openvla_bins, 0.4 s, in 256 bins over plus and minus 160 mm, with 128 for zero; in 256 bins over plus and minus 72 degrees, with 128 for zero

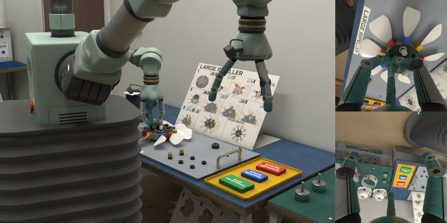R 186 -33 1013, 0 96 27, -36 -26 90, 142, tips 0 -82 147, 71 41 147, -71 41 147. L -62 38 1687, -1 96 27, -17 -27 95, 8, tips 0 12 146, 10 -6 146, -11 -6 146. Base. Camera 584, 0 -96 -27

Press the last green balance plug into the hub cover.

128 128 128 128 128 128 255 128 128 128 128 128 128 128 128 128 129 129 128 129 128 128 0 128 128 128 128 128 128 128 128 128 128 128 128
